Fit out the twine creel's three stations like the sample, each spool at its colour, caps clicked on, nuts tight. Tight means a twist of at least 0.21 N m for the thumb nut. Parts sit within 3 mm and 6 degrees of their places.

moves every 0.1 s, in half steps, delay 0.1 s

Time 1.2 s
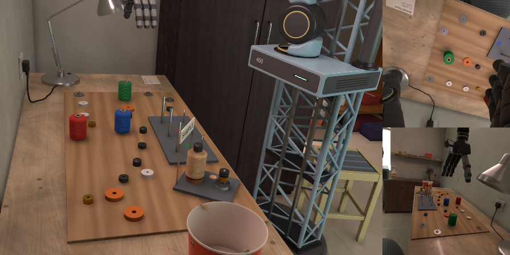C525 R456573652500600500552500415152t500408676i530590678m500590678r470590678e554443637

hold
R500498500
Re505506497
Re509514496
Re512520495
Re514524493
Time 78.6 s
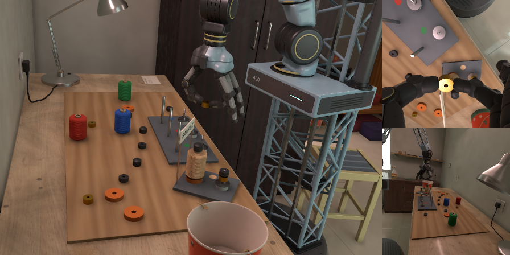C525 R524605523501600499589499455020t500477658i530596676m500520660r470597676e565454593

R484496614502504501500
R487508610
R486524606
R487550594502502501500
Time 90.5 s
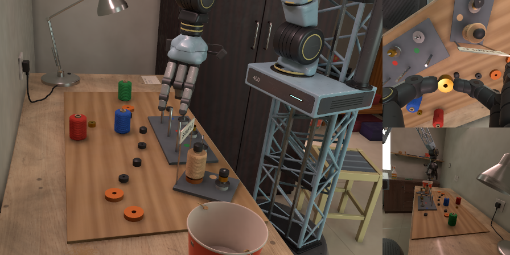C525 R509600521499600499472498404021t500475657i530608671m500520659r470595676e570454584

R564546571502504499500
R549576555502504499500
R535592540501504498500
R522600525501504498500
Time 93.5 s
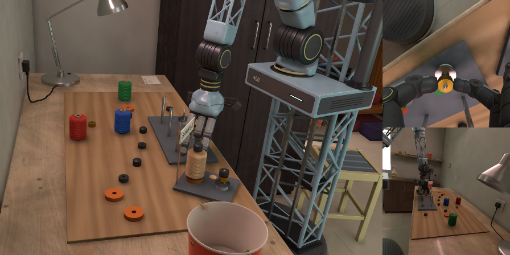C525 R526644539500600500467500406021t500476657i530608671m500520659r470595676e552465568

R500508500t500499500m500501500
hold
Rt500499500m500501500
Rt500498500m500501500
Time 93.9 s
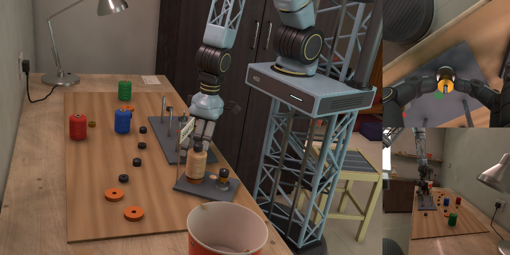C525 R526646539500600499467499405023t500475657i530608671m500521660r470595676e551467567

Rt500497500m500502500
hold
R500496500t500499500i500506496m500503500r500510495
R500490500i500507495r500516491
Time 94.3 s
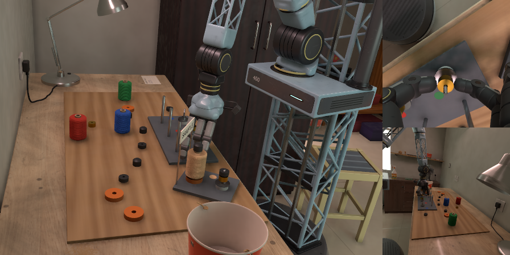C525 R526646539500600499467499405028t500472657i530608670m500523660r470597675e551467567

R500476500r500517490
R500458500i500511491m500502500r500516490
R499430502t500498501m500503501r500512492
R499406502500502500500i500509493r500510492
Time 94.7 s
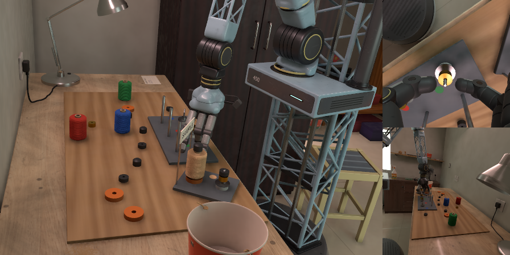C525 R526637539499600499467499405030t500472657i530617664m500526660r470618663e557461573

R498392501500506500500i500509492m500501500r500507494
R495390503501512498500i500505496
R491388502501516498500i500503497
R486388505501518498500
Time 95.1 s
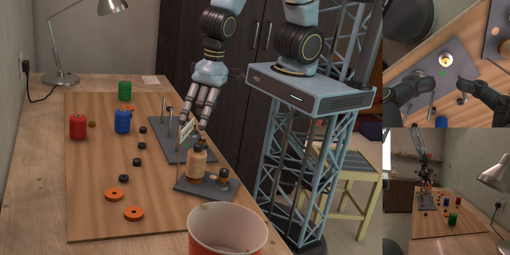C525 R526618539499600499462499407033t500471658i530624657m500527660r470624657e570453585

R479390507500520500500i500501499
R471394509502522501500i500504496
R457404513502522499500i500504496
R441420517501522498500
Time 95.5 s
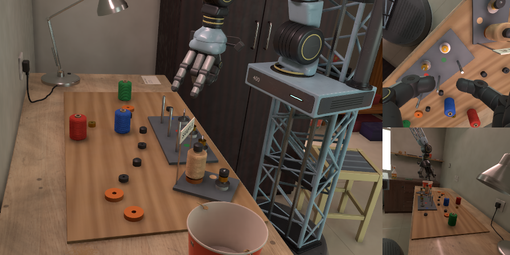C525 R520593541499600499448499415033t500470658i530622659m500526660r470624657e589448597

R421458524501522498500
R410496527501520498500i500504496
R403532530500522500500
R405550530502522501500
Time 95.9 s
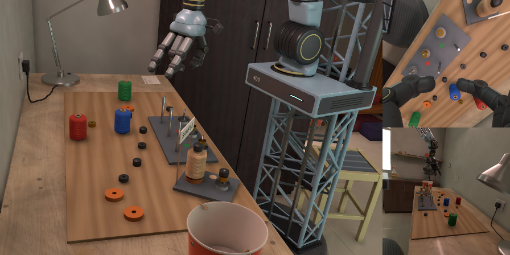C525 R503590547500600499435499424033t500470658i530622660m500527660r470624657e581449596

R408556533501522502500
R407560531499522502500
R407560531499522502500
R405560530499522502500
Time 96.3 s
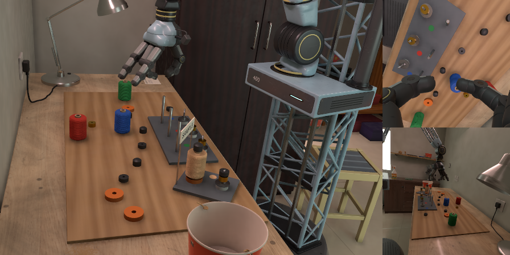C525 R484601554500600500424500435033t500470658i530622660m500527660r470624657e562455591

R407560529499522502500
R407558531499522502500
R407558531501522502500
R407560529501522502500
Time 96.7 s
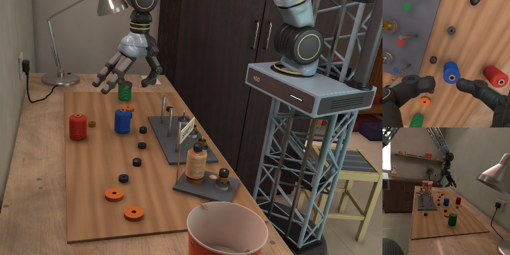C525 R465613561501600500415500448033t500470658i530622660m500527660r470624657e544464587

R409560529499522502500
R409560529499522502500
R411564530499522502500
R414570527499520502500
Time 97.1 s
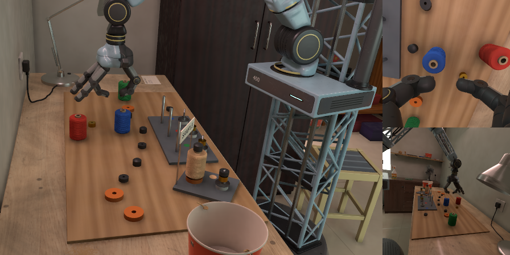C525 R446626567501600500407501462033t500470658i530622660m500527660r470624657e527476586

R423576525499516502500
R434578522499514504500
R455574515499510504500
R473564509
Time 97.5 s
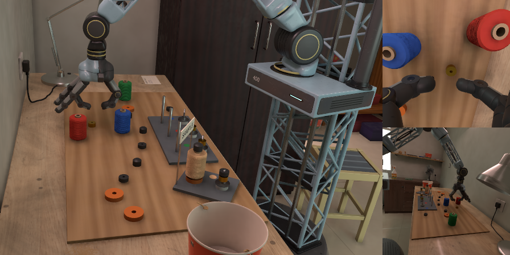C525 R432642572500600500404500472033t500470658i530622660m500527660r470624657e513490585

R486548505501502502500
R494532500
R499514498
R500504500
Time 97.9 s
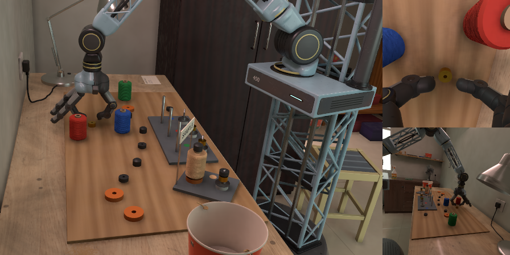C525 R431649572500600500404500473033t500470658i530622660m500527660r470624657e509495584

hold
hold
R502508501
R504518501
R504526499
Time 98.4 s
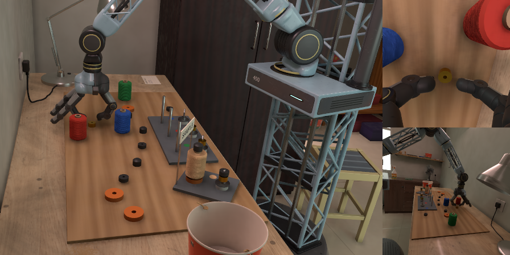C525 R431650572499600500404499473033t500470658i530622660m500527660r470624657e509496584

R501524498
R500518500
R500512500t500502500i500503497m500498500
Rt500506500m500495500
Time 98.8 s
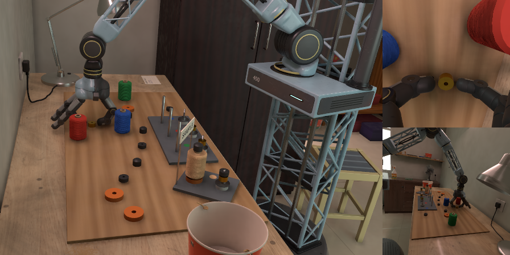C525 R431654572499600500404499473033t500470658i530622660m500527660r470624657e507498584

R500502500t500509500
R500502500t500509500m500495500
Rt500503500m500495500
Rt500497500m500499500
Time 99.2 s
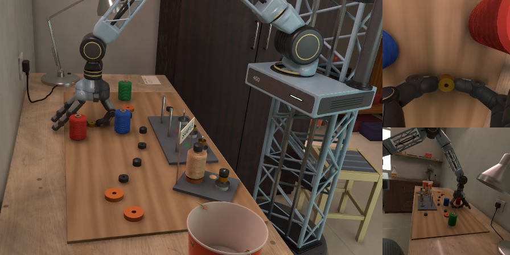C525 R431655572499600500404500473022t500477658i530621660m500522660r470624657e507498584

Rt500498499i500502498m500496498r500497503
Rt500500498i500497502m500495497r500493506
Ri500493505
R500498500t500503499i500493505m500495498r500492506
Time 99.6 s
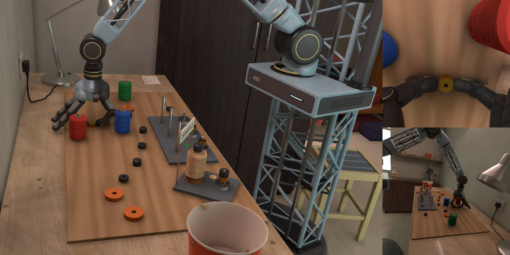C525 R431655572499600500404500473021t500476657i530616664m500520659r470620661e507498584

R500486500i500496503r500492506
R502468501i500499500r500492506
R506440502500504500500t500503499i500501499r500492505
R514416504500510500500m500495498r500492505
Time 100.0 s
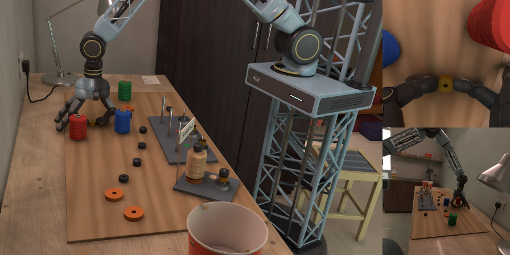C525 R431652572499600500404499473021t500476657i530607671m500520659r470612667e508497584

R531404508500518500500i500503498r500492505
R548408513500524500500r500492505
R568420518498530499500
R583436522499532498500
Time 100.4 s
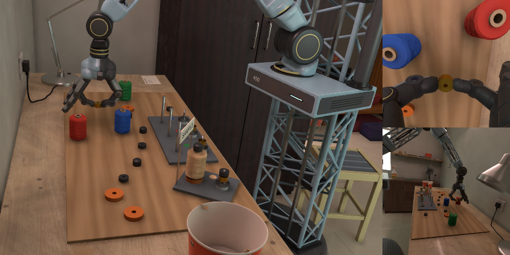C525 R439632574498600500401498487020t500476657i530604673m500520659r470602674e524480585

R595454525501532498500
R600468527501532498500
R604478528501532498500
R604482530501532498500
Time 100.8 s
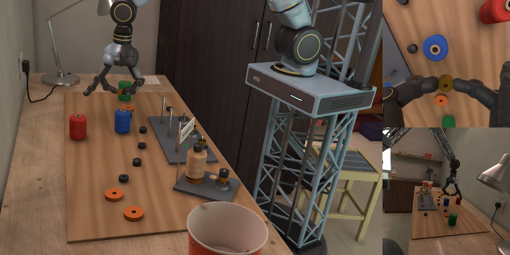C525 R458623579498600500401499510020t500476657i530604673m500520659r470600675e539467586

R604486528501532498500
R605486526501532498500
R606486529501532498500
R606488529501532498500
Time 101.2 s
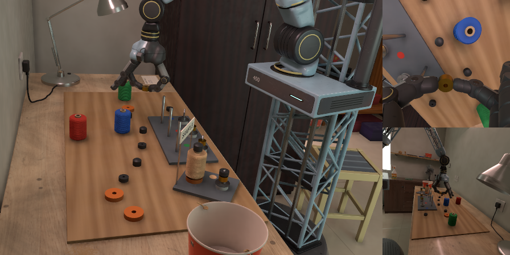C525 R480620585498600500406498533020t500476657i530604673m500520659r470600675e555458589

R604500530501532498500
R600514527501532498500
R589536524501528498500
R573554520501524498500
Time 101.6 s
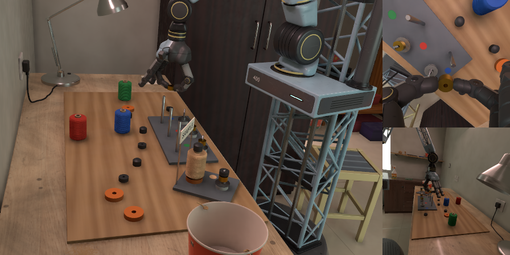C525 R499620589498600500414499552020t500476657i530604673m500520659r470600675e564454591

R546562512501518498500
R525558507501510498500
R510546503
R504530501
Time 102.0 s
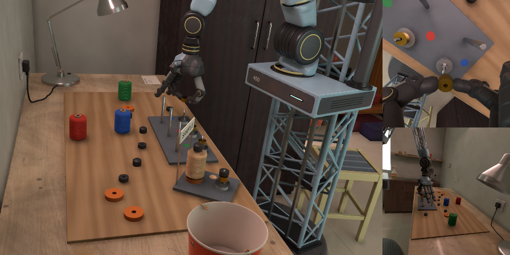C525 R511633592499600501422499563020t500476657i530604673m500520659r470600675e556458589

R500514500
hold
hold
hold
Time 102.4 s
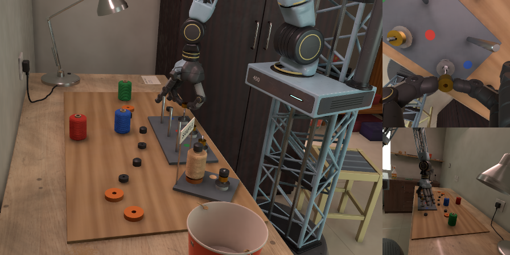C525 R511636592499600501422499563020t500476657i530604673m500520659r470600675e553459589

R500502500
R500506500
R500510500
R501510498
R501510498
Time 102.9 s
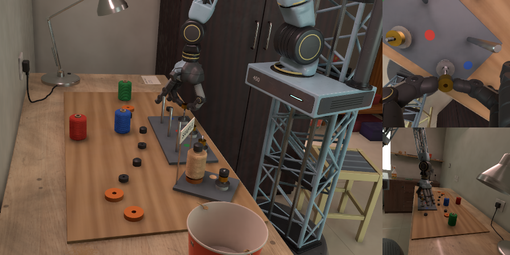C525 R511638592499600501422499563020t500476657i530604673m500520659r470600675e551460589

R500510500
R500508500
hold
R500500500
